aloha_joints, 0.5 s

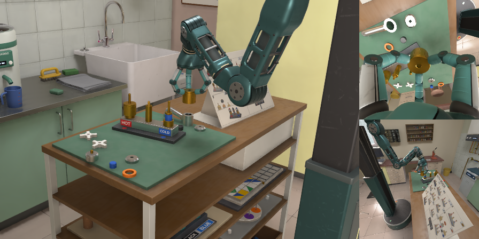R joints 3 13 116 -25 -97 -150, 466 -67 172, -1 -1 -100, -73 68 0, 41, tips 0 -29 137, 24 14 135, -25 14 136. Torso joints 833. Base. Camera -417 900 568, 65 -68 -35, -71 -70 4
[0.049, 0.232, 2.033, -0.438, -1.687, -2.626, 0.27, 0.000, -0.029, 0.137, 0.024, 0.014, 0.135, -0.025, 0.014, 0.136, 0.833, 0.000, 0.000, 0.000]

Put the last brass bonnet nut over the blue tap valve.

[-0.071, 0.339, 1.935, -0.392, -1.673, -2.674, 0.17, 0.000, -0.017, 0.130, 0.008, 0.005, 0.125, -0.007, 0.004, 0.124, 0.833, 0.000, 0.000, 0.000]
